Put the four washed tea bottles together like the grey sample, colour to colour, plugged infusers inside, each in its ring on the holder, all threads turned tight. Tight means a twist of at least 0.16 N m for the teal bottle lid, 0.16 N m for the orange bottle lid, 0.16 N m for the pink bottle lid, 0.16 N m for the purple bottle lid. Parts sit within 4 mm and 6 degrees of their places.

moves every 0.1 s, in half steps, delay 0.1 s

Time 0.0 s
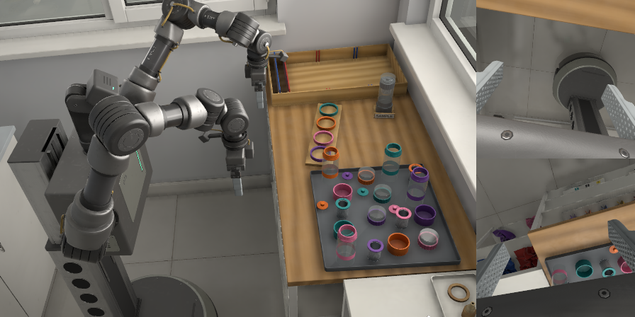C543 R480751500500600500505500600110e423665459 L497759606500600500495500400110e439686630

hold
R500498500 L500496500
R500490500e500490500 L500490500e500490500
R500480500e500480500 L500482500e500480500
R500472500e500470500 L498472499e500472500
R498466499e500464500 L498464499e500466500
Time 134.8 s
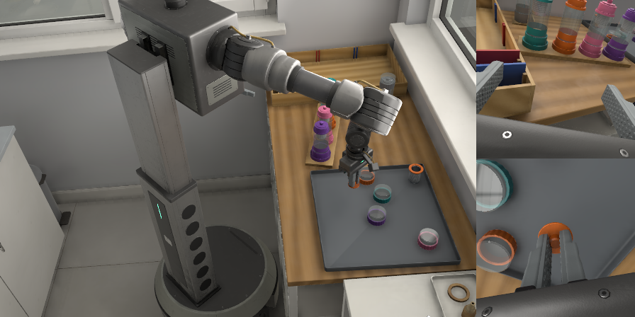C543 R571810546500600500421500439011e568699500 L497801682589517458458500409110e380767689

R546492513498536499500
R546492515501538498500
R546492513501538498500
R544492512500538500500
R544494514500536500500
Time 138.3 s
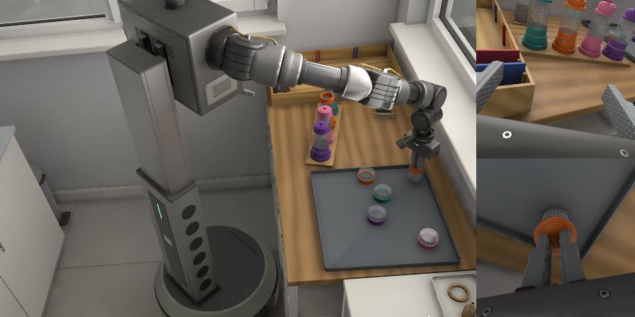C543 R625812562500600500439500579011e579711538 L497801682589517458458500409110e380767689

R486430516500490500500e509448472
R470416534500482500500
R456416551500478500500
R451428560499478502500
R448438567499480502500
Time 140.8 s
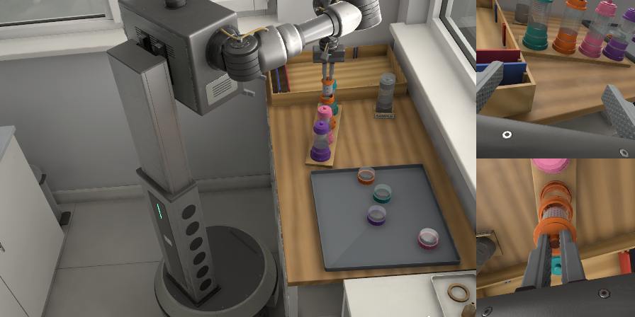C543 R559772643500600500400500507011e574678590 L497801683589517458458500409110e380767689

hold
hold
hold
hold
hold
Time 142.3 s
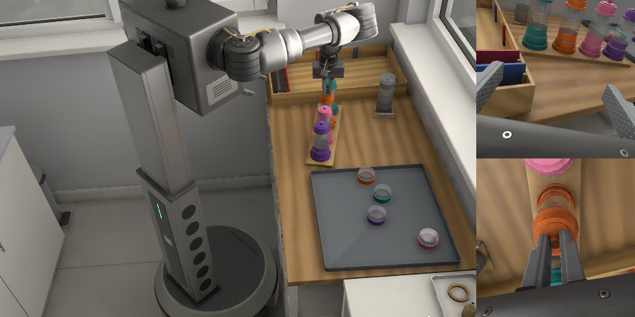C543 R560788643500600500400500508011e573688592 L497801682589517458458500409110e380767689

hold
R500500500500500500517 L500500500500500500466
hold
hold
hold
hold
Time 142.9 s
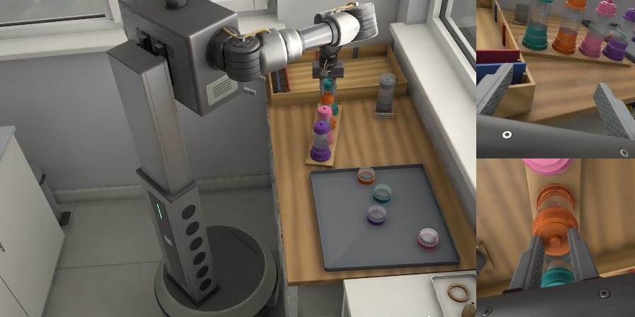C543 R559788643500600500400500508028e573688592 L497801682589517458458500409083e380767689

hold
R501496498 L503500499
R501474496500494500500 L511500497
R503450491500488500500 L525500495
R511444468500480500500 L538502494
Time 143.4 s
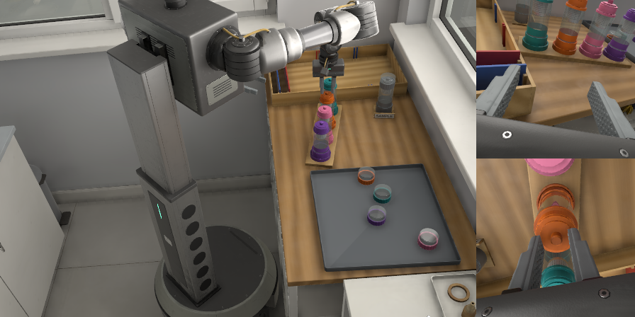C543 R560784643500600500400500505028e573687592 L499801682589517458457500409076e381767689

R519454441500472500500 L547502490
R528474421499466502500 L557502487
R534492408499462502500e525482418 L563504487
R536508404500462500500e522490415 L567504488
R533516408500464500540e518498413 L567504488
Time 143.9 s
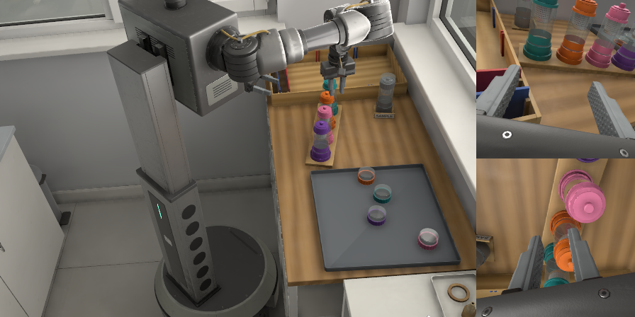C543 R566776624500600500403500475028e579678575 L513802679589517458457500410076e393770688

R531522407500464500540e514506412 L566504490e567500495
R531524407500462500540 L566504490
R531528407500462500540 L567502488
R533534408500462500532 L566506486
R532534409500462500500 L568504486
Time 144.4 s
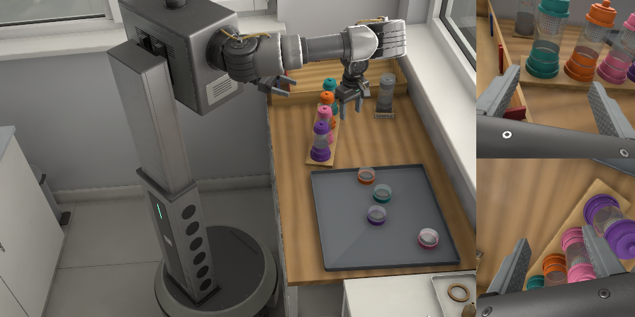C543 R575783599500600500417500444065e583680551 L531803677589517458457500410076e411770687

R531534411498464499500 L566502484
R531536411498464499500 L565502481
R529538413500462500500 L563502481
R531542413500462500500 L567500476501502498500
R533544412500462500500e476540420 L568500472
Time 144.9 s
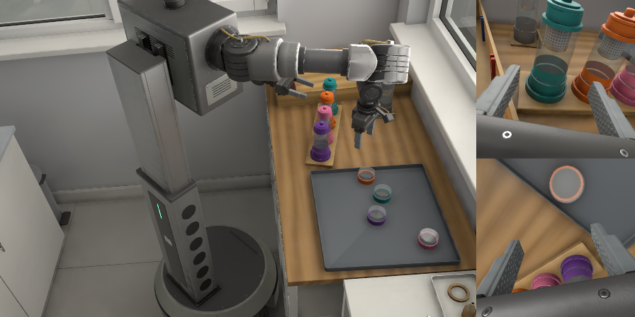C543 R583793575500600500441500419076e581685529 L548804672589519458458499409076e429767684

R491488527500512500500e505498516 L505504497497500495500
R477470564e517472556
Re510482535
hold
hold
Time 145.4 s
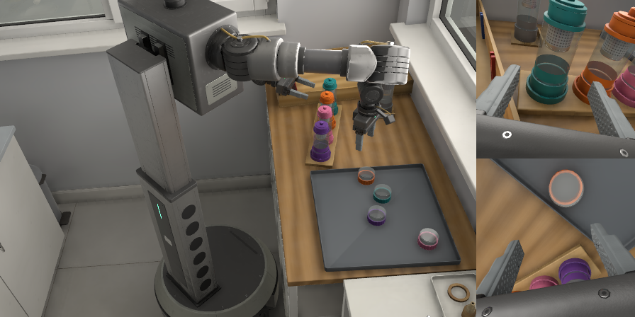C543 R583792577500600500440500420076e581686528 L548805673589519459458499409076e430767684

R506506481502492501500e496508486 L489496494
R509512473500482500500e492518468 L479496493501498498500
R511514468500478500500e489524463 L472502491501488498500
R511514466500476500500e488520465 L474500483501480498500
R512516464500474500500e489516469 L486496472501474498500
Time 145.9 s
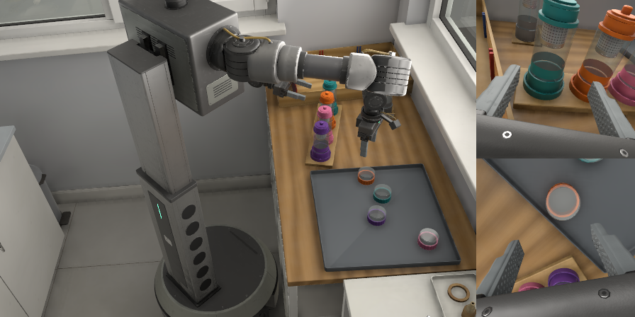C543 R585795571500600500451500413076e579689522 L544805671591518464463500407076e424770682

R513518462500476500500e490506472 L504494468501472498500
R515520461502476501500 L523498476499472497500
R514518463502476501500 L539500485499474497500
R513520462500476500500 L544500495501478498500
R512520464501476498500e488512473 L544500500501484498500
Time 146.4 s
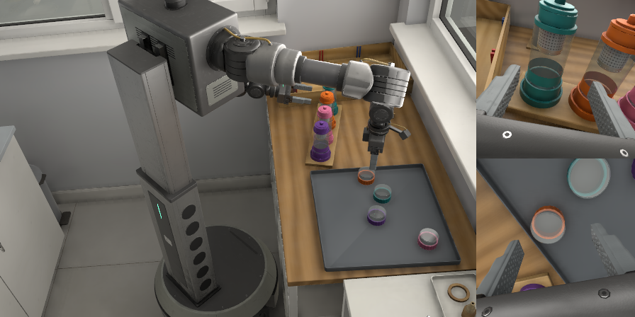C543 R589800560499600501472501404076e577691515 L548804665598516487487500401076e419777664

R514520465501476498500e487518475 L544498500500490500500
R512520464500476500500e491510482 L543498497
R513522462500476500500 L546498496
R513522466500474500500 L543500497
R511524468498474499500 L543498497
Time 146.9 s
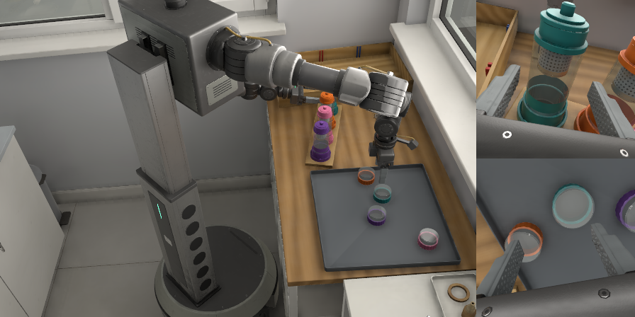C543 R592806550499600501495501400076e574694509 L561803664598516493493500400076e431774659

R510526470501476498500 L539500498
R508528477501478498500 L533498496
R506528483500482500500e496520499 L522500497
R503516492500490500500 L513498498
R499504497
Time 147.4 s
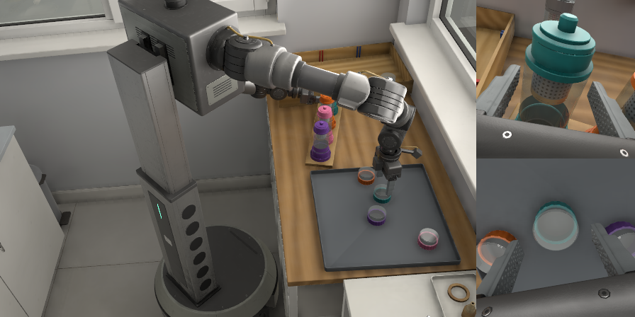C543 R594813544499600501515501401076e573697508 L569803664598516493493500400076e442770659

hold
L497500501
R500500500
hold
R500510500 L499500502
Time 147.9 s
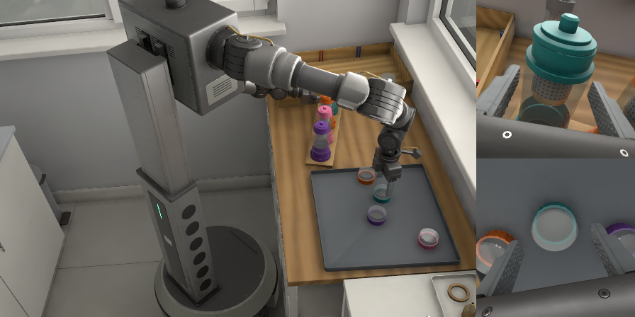C543 R594813544500600501516501401076e573698508 L569803664598516493493500400076e443769659

R499524502 L501500504
R499536504
R497544501
R500546500
R500542500
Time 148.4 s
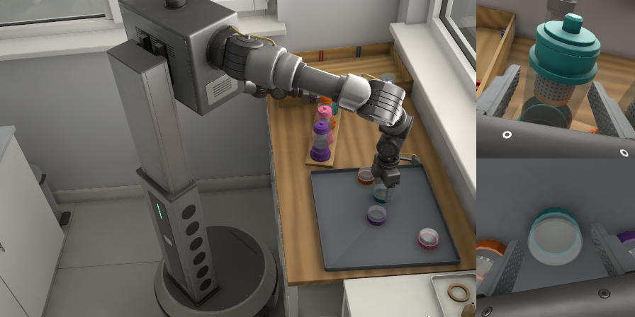C543 R594822544500600501516501401076e574702512 L570803664598516493493500400076e443769659

R500528500
R498512499
hold
hold
R500498500500500500471 L499500502500500500475
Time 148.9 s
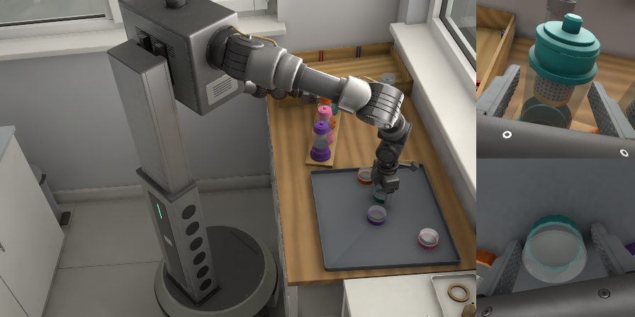C543 R594827544500600501516501401076e574706515 L570803664598516493493500400076e443769659

hold
hold
hold
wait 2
L498498499500500500495
hold
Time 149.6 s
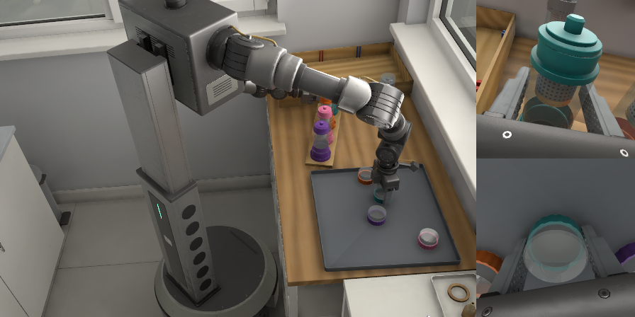C543 R594827544500600501516501401057e574706514 L570804664598516493493500400055e443769659

hold
hold
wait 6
R500472500
R499440504500498500500
R495418515500494500500 L497498501
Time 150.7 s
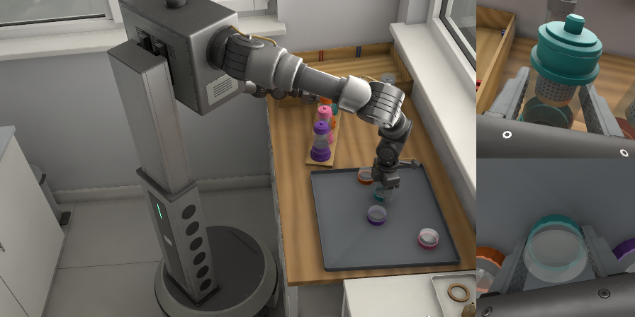C543 R595823544500600501516501401057e574705513 L570803664598517493493500400055e443769659

R491410533500490500500
R485414558499488502500
R481428578499486502500e518468529
R478440592497486501500
R478446600498486499500
